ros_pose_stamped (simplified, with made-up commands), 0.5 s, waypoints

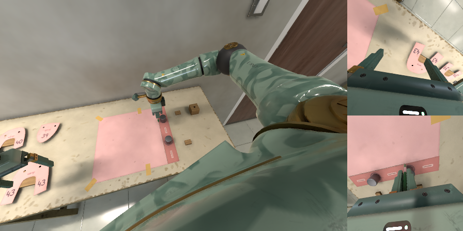R 478 -175 80, 0 1 -100, 94 -33 0, 10. L 457 339 139, 0 0 -100, 0 100 0, 110. Base. Head -33 54. Camera 114 -39 600, 49 -32 -81, -55 -84 0
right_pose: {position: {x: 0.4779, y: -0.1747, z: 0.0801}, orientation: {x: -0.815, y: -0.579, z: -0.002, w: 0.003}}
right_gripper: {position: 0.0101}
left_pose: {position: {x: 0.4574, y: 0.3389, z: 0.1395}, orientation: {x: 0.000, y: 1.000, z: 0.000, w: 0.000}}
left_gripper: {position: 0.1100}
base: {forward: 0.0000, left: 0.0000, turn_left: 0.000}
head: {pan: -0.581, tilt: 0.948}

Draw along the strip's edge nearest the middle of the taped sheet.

right_pose: {position: {x: 0.5169, y: -0.1883, z: 0.0751}, orientation: {x: -0.813, y: -0.582, z: -0.003, w: -0.004}}
right_gripper: {position: 0.0000}
left_pose: {position: {x: 0.4585, y: 0.3388, z: 0.1390}, orientation: {x: 0.000, y: 1.000, z: 0.000, w: 0.000}}
base: {forward: 0.0001, left: 0.0001, turn_left: 0.000}
